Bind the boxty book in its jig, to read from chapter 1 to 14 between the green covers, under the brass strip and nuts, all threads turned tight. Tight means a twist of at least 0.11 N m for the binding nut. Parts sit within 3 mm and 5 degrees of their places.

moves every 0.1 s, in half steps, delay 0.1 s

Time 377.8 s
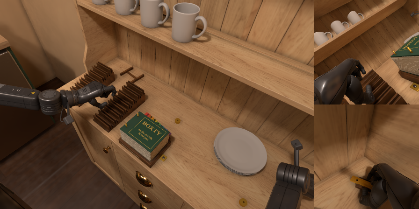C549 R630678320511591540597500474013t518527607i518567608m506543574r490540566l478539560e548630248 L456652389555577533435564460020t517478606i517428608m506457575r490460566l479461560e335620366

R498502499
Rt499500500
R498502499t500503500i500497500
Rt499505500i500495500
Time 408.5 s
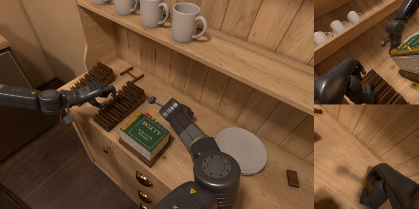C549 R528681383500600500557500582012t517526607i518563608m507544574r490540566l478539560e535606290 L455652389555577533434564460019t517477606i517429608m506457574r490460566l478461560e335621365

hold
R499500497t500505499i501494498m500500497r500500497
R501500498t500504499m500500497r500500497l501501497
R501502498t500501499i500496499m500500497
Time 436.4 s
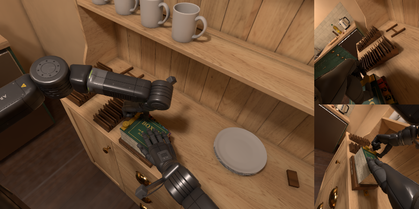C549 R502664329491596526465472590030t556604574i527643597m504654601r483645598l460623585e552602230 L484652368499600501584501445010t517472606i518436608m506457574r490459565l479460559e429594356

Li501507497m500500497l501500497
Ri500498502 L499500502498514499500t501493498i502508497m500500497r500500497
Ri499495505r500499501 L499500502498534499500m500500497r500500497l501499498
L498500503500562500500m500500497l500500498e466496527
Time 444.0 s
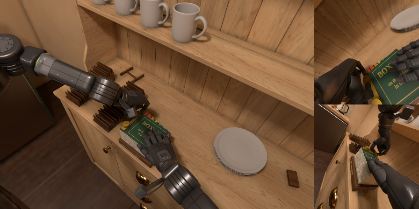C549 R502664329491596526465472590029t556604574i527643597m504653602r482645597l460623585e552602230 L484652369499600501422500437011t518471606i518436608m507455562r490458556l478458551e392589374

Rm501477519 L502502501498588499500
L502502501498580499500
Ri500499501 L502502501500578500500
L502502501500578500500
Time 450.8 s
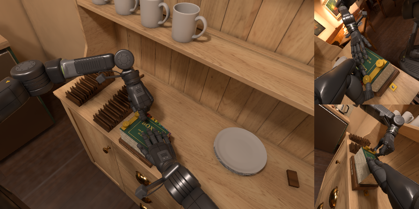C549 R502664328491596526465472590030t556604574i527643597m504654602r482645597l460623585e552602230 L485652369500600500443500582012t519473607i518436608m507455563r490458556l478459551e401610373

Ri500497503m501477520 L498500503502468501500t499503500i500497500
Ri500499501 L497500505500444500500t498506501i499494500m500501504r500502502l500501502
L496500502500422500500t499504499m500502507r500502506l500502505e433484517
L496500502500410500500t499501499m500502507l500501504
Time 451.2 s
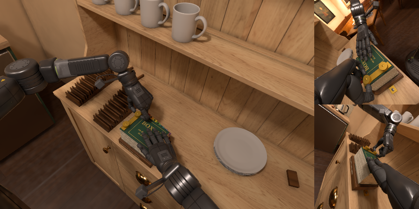C549 R502664329491596526465472590030t556604574i527644597m505654602r482645597l460623585e552602230 L485653369499600500417499556020t517478608i517430608m507456566r490460558l478460553e392609376

L497500501501410498500m500500506
L497500501499414497500i500500499m500500505r500500502l501501503
Rm501476519 L497498501498416499500r500500502
L499498502498416499500r500500502l501501503
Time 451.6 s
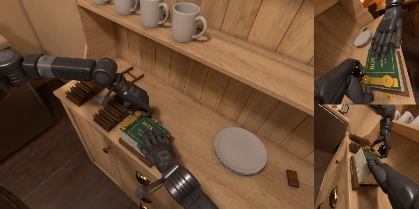C549 R502664328491596526465472590030t556604574i527644597m504654602r482645597l460623585e552602230 L485653369499600500400499497019t517477607i517429607m507457573r490460563l479461557e383602377

Rm501478518 L499498502500414500500r500500502
Rm501476519 L499500502500408500500r500500502
L499498502501402498500r500500502l500500501
L498500503501394498500
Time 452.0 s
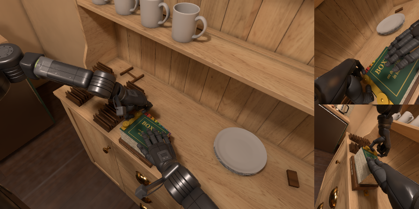C549 R502664329491596526465473590030t556604574i527644597m504653602r482645597l460623585e552602230 L485653369500600500422500437019t517477607i517429607m507457574r490460565l479461559e389598376

L498500503500392500500
L497500501499390502500e595496471
L498500499499388502500
Ri500498501 L498500499501388503500e596482456
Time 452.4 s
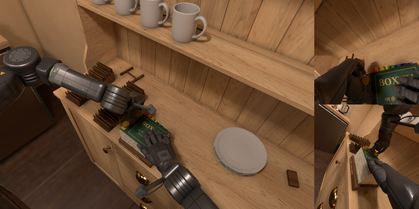C549 R502664329491596526465473590030t556604574i527643597m505653602r482645597l460623585e552602230 L485652370501600500488500401019t517477606i517429607m507457574r490460566l479461559e407598371

L498502496501392503500e592456447
Rm500477519 L498496499502390501500
Ri500499501 L500496500500392500500t501498500i500502500
Ri500500501 L498502499498410499500t501495500i500505500e557516461
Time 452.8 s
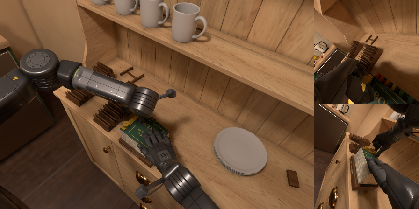C549 R502664329491596526465473590029t556604574i527643596m504653602r482645597l460623585e552601230 L485652369500600500561500421018t517477606i517430607m507457574r490460566l479461559e423595361

Ri500500501 L497500501500432500500e542496466
Rm500477520 L497498501500462500500i500505501
Ri500498502 L499498502500484500500t500498500i501505501e511492488
Li501505500
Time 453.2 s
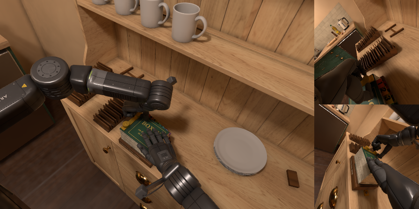C549 R502664328491596526465473590030t556604574i527644596m504654601r482645597l460623585e552602230 L484652369500600500583501445011t518472607i517436608m507457574r490460566l479461559e429595356

Lt499502499i500501499
Ri500498502m501476520 Lt500498498i500503497m500500499r500500499l500499499
Ri500498503 Lt501495497i501506496m500500497r500500497l501500497
L499500502500502500500t501493498i502507497
L499500502500520500500t501494498i502509497m500500497r500500497l501500497
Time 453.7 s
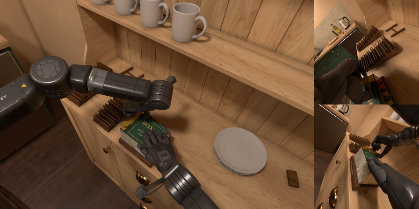C549 R502664328491596526465473590030t556604574i527643597m504654602r482645597l460623585e552602230 L484652369500600500584501445010t518471606i518436607m507457572r490460564l479461558e429594356

Ri500498502 L498500503500542500500t500494498m500500497r500500497l501500497e477498519
L498500503500572500500m500500497r500500497
L500500504498594499500i501509496m500500497r500500497l500500498
Rm501475520 L500500504499606502500e434466539
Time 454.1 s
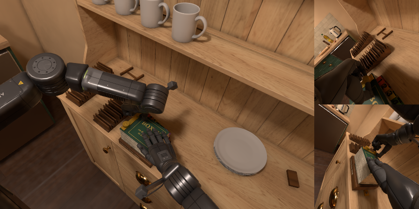C549 R502664328491596526465472590030t556604574i527643597m504654602r482645597l460623585e552602230 L484652369500600501557501418009t518471606i519437608m507457568r491460561l480461554e421592362

L498502503499608502500t500494497m500500497r500499497l500499498
L499502506499608502500
L499502506498608499500m500500497
L500502504498608499500t499494497m500499498r499499499l500499499
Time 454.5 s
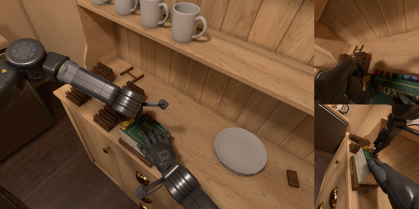C549 R502664328491596526465473590029t556604574i527643597m504653602r482645597l460623585e552602230 L485652369499600500484500401009t519471606i518437608m507457565r491459558l479460552e405588370

Ri500499501 L500502504500608500500
Rm501476519 L500502504500604500500e420512524
L500502504499600502500m500499499r500499499l500499499
L500502504497594501500
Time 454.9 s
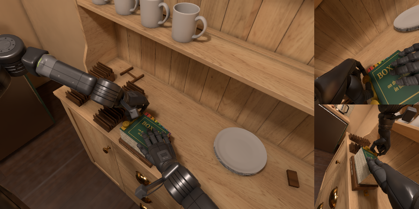C549 R502664329491596526465472590029t556604574i527643597m504653602r482645597l460623585e552602230 L485652369499600501420500440009t519471606i518437608m507456564r490459557l479459552e388590375

L502502505498584499500
L502502505498580499500
L502502504498578499500
L502502504498578499500
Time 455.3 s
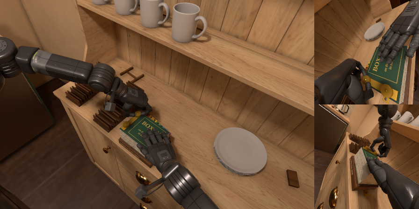C549 R502664328491596526465473590029t556604574i527643597m504653602r482645597l460623585e552602230 L485652369499600501400499496010t519471607i518437608m507455563r490458556l478458551e384596377

Rm501477520 L502500504497580501500e526576499
Ri501499501 L502502504499590502500
L502502504497596501500
Rm501476520 L502500501497584501500
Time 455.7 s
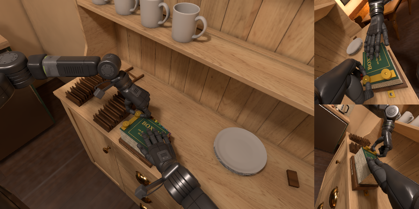C549 R502664328491596526465473590030t556604574i527643597m504654602r482645597l460623585e552602230 L485652369500600502416499554010t519471607i518437608m507455563r490458556l478458551e393608375

Rm501477519 L502500501497562501500t498495498i501507497r500499499
Ri500499502 L501500503497538501500t499498499i500502499r500499500
Lt500501500i500499500r500501500
Rm501476520 Lt500502500i500499500r500501500
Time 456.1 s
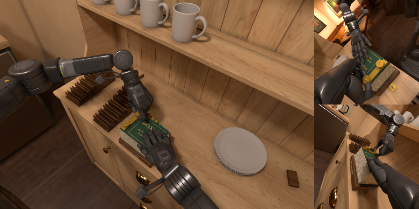C549 R502664328491596526465473590030t556604574i527644597m504654602r482645597l460623585e552602230 L485652369500600501443499582010t519471607i518437608m507455563r490457556l478458551e400610373

Ri500500501 L499500502499494502500t500503500i500498500
L499502502499476502500t500503500i500498500
Ri500499501 L499500502500454500500t499506500i499494499m500501502r500500502l500501501
L496500502500430500500t498504500i499494500m500501505r500501504
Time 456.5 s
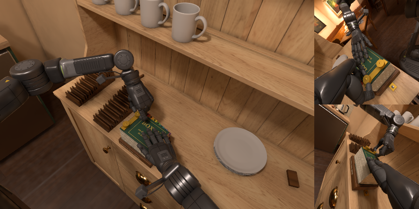C549 R502664329491596526465472590030t556604574i527644597m505654602r482645597l460623585e552602230 L486652369499600501438499578014t520474607i518435608m507455563r490458556l478458551e399610373

Ri500498502 L496500502500412500500i499496500m500502507r499499505l500502505e428476517
Ri500499500 L496500502499408497500t498500500m500501507r500501506l500501504
L497498501499412497500m500500506l501502504
Ri500500499m501476519 L499498502498416499500r500502503l501501504
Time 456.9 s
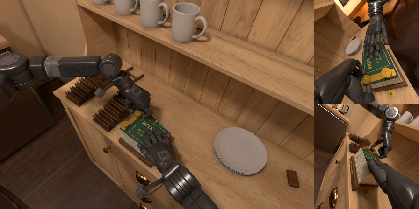C549 R502664329491596526465472590029t556604574i527643598m504653602r482645597l460623585e552602230 L485653370499600501403499525019t517478607i517429608m507457571r490459562l478460555e385604377

L499498502498416499500m500499503r500500502l501500504e496474500
Ri500500499 L499500502500416500500r500500502
Ri500501498 L499500502500410500500
Ri500501498m501477518 L499500502500404500500
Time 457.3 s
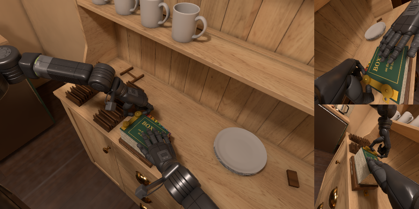C549 R502664329491596526465472590029t556604574i527643598m504653603r482645597l460623585e552602230 L485653370499600500406499466020t517477607i517429608m507456574r490460565l479461559e386599377

Ri501501497 L499498502501396498500
Ri501501497 L499498502501392498500e580490481
Ri501502496 L499498502500390500500
Ri501503495m501477519 L498500499500392500500
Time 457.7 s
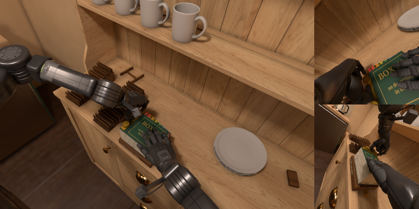C549 R502664329491596526465472590029t556604574i527643598m504653602r482645597l460623585e552602230 L485653370500600500453500412019t517477607i517429608m507456574r490460566l479461560e400598373

Ri501503494 L498502499499390502500e595506462
Ri501503494 L498500499501390503500e594476452
Ri500503493 L498498499501390503500e587472448
Ri500505491 L498496499500392500500e577490449
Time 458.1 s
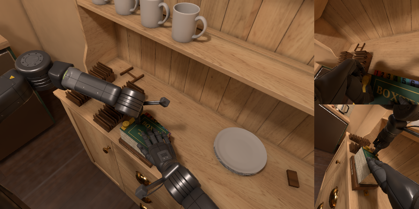C549 R502664329491596526465473590030t556604574i527645595m505654601r482645597l460623585e552602230 L485653369500600501529501404019t517477607i517429608m507456574r490460566l479461560e418595364

Ri500501499 L498500499500402500500t501495500i501506500e562508455
Ri500498504m500476520 L498498499500424500500e549496461
Ri500496506 L498502499500452500500e532488472
Ri499495506 L499498502500476500500t500498500i500506500
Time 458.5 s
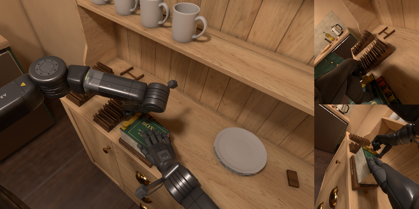C549 R502664329491596526465473590031t556604574i527647593m505654601r482646597l460623585e552602230 L485653369500600500580501440013t517473607i518434608m507456574r490460566l479461560e428595357

Lt500501500
Ri499496504m500476520 L497500501498498499500t500502499i500501499
Lt500499498i501503497m500500499r500500499l500500499
Ri500501498 L499500502500500500500t500495498i501505497m500500497r500500497l500500497
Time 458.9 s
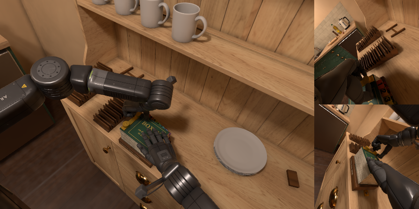C549 R502664329491596526465472590029t556604574i526643598m504653602r482645597l460623585e552602230 L484652369500600500584500446013t517474606i518437608m507456574r490460566l479461559e429595356

Ri501501497m501477519 Lt500494498i501506497
R500522496i501501497 Lt500494498i501508497m500500497r500500497
Ri501501497m501478519 L499500502t500497499i501506498m500500497r500500497l501499498
Ri500501497 Lt500498499i501505498m500500497l501499498
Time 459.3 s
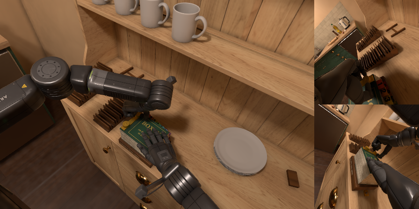C549 R502664329491596526465473590029t556604574i527643598m504653602r482645597l460623585e552602230 L484652369500600500584501445011t517472606i518436608m507456571r490460562l479461557e429595356

Ri500500497 L499500502500512500500t500499499m500500497r500500497l500499498
Ri500501496 L499502502500532500500m500500497r500499498l500500498
Ri500499498 L498502503498560499500m500500497l500500498e466492527
Ri500500498m500477520 L498500503500586500500
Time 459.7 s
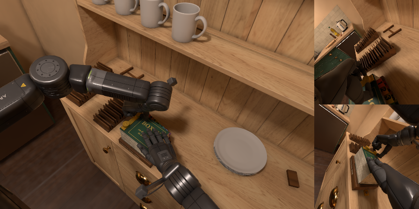C549 R502664328491596526465473590030t556604574i527644595m505654601r482645597l460623585e552601230 L485653369500600501575501433010t518472606i518436608m507456567r490459559l479460554e426593359

Ri500501500m500477520 L498500503500604500500r499499499l500499499e438466541
Ri500502500 L498500503499606502500t499498499
Rm500476520 L498500503499610502500m500500499
Ri500498503 L500500504497608501500i501505498r500499499
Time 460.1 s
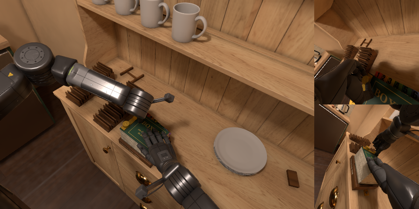C549 R502664328491596526465473590031t556604574i527645594m504654601r482646597l460623585e552602230 L485653369499600501511501401010t518472606i518437608m507456566r490458558l478459553e411588367

R498518499r500499500 L500500504498610499500t499497499i501506498m500499498r500499498l500500499
L500500504498608499500t499496498i501506497
R499520497 L500500504500606500500t499495498i501507497
R499522497 L500500504500602500500i501508496m500500499r500499499e425512519
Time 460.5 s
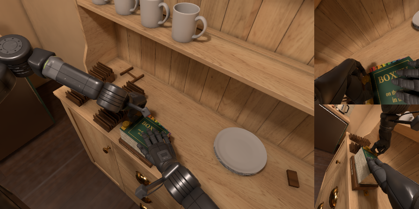C549 R502664328491596526465473590030t556604574i527644596m504654602r482645597l460623585e552602230 L485653369499600500438500422010t519471606i518437608m507455564r490458557l478459552e393590374

Ri500499501 L500500504498596499500t499495497i502509496l500499499
Ri500499502 L500500504498588499500t498495497
Rm501476519 L500500504498580499500
Rr500500501 L502500504498578499500
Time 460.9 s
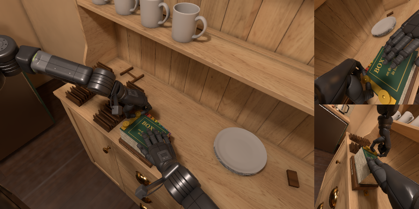C549 R502664329491596526465473590030t556604574i527644596m504654602r482645597l460623585e552601230 L485653369499600501403499478010t519471607i518437608m507455563r490457556l478458551e384593376

L502500504497576501500
Ri500499501 L502500504497576501500e518570501
Rm501476520 L502500504497586501500e537582496
L502500504497594501500
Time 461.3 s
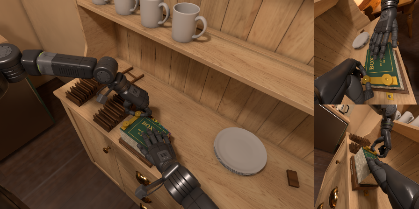C549 R502664329491596526465473590030t556604574i527644597m504653601r482645597l460623585e552602230 L485653369499600501405499533010t519471607i518437608m507455563r490457556l478458551e388606376

L501500503497588501500
L501500503497572501500t498495498i501508496
L501500503497548501500t499498498i501504498
L501500503497524501500t500501500i500501500
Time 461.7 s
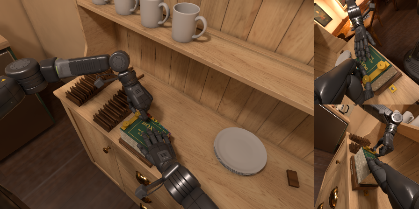C549 R502664329491596526465473590030t556604574i527644596m504654601r482645597l460623585e552602230 L485653369500600501438499579010t519471607i518437608m507455563r490457556l478458551e399610373

Li500499500
L499500502499498502500t499502500i500498500
L499500502499482502500t499503500i500498500
Ri499498502m501475521 L499500502497464501500t499504500i500497500
